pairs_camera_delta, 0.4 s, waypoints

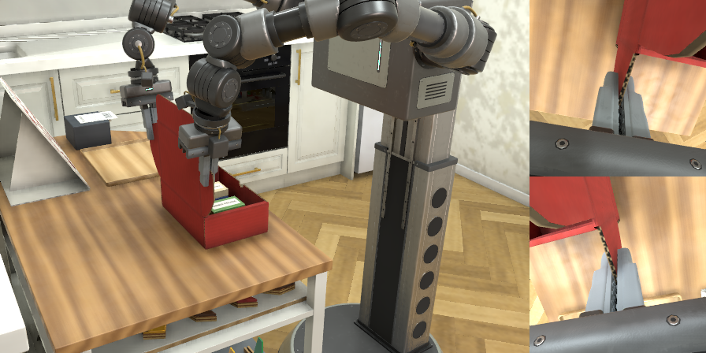R -262 -99 1396, 11 97 23, -87 21 -45, 2. L -113 4 1170, -11 81 58, 86 -21 46, 2. Base. Camera 657, 1 -91 -41

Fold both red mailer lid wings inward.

R: position x=+4 y=-1 z=+2 rotation rx=-0.1 ry=+7.0 rz=+3.1 grip=-2 | L: position x=+3 y=-1 z=+3 rotation rx=-0.3 ry=-7.0 rz=-3.4 grip=-2 | base forward=+0 left=+0 turn_left=+0.0
